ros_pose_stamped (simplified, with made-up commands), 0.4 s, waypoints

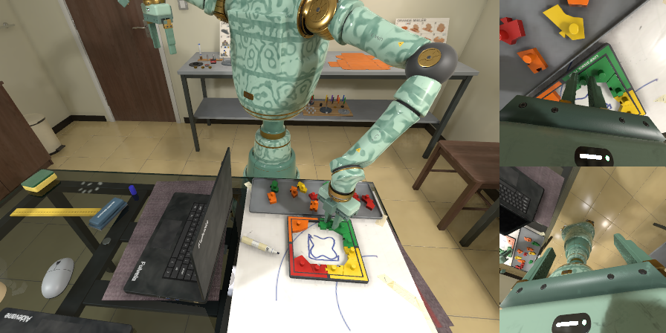R 386 -144 1207, 0 0 -100, 0 -100 0, 110. L 239 502 776, 1 0 -100, 10 100 0, 20. Base. Camera 734 708 1390, -49 -60 -63, -76 65 -3
right_pose: {position: {x: 0.3861, y: -0.1437, z: 1.2070}, orientation: {x: 1.000, y: 0.000, z: 0.000, w: 0.000}}
right_gripper: {position: 0.1100}
left_pose: {position: {x: 0.2394, y: 0.5016, z: 0.7761}, orientation: {x: 0.049, y: 0.999, z: 0.001, w: 0.003}}
left_gripper: {position: 0.0202}
base: {forward: 0.0000, left: 0.0000, turn_left: 0.000}

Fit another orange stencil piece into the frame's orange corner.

right_pose: {position: {x: 0.3861, y: -0.1437, z: 1.2071}, orientation: {x: 1.000, y: 0.000, z: 0.000, w: 0.000}}
left_pose: {position: {x: 0.2387, y: 0.5016, z: 0.7852}, orientation: {x: 0.050, y: 0.999, z: 0.002, w: 0.002}}
left_gripper: {position: 0.0256}
base: {forward: 0.0001, left: -0.0001, turn_left: 0.000}
